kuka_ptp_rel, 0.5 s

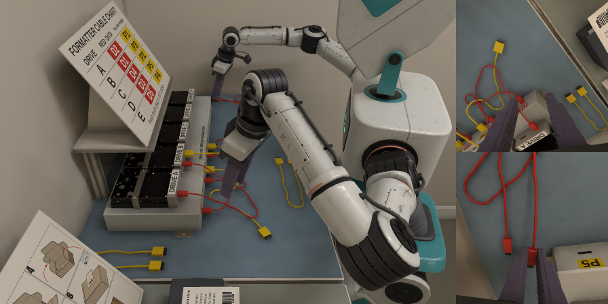R joints 106 41 -107 60 99 -76 19, 647 -361 51, 26 -1 -96, 1 100 0, 14. L joints 152 70 -114 115 116 -100 30, 377 321 211, 25 -7 -97, 26 97 0, 44. Torso joints 245. Base. Camera 217 867 722, 24 -77 -60, -96 -29 -1

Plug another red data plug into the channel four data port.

R: PTP_REL {A1 7.22, A2 5.94, A3 -0.07, A4 19.28, A5 0.27, A6 -3.27, A7 6.25}
R: GRIP(0.0)
L: PTP_REL {A1 0.01, A2 -0.04, A3 0.02, A4 -0.18, A5 0.04, A6 -0.07, A7 -0.11}
SET_torso({t1 -0.9})
